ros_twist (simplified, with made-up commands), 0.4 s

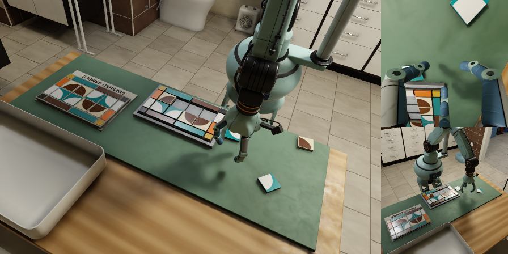R 494 41 914, 0 -1 -100, 88 -48 0, 68, tips 0 -42 146, 36 21 146, -37 21 146. Base. Camera 1034 91 1516, -65 -23 -72, -42 90 9

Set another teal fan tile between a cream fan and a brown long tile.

twist: {linear: {x: 0.091, y: 0.227, z: -0.004}, angular: {x: 0.00, y: 0.00, z: -0.41}}
gripper: {position: 0.068}
thumb: {thumb_x: 0.000, thumb_y: 0.000, thumb_z: 0.000}
index: {index_x: 0.000, index_y: 0.000, index_z: 0.000}
middle: {middle_x: 0.000, middle_y: 0.000, middle_z: 0.000}
cmd_vel: {linear: {x: 0.000, y: 0.000}, angular: {z: 0.000}}
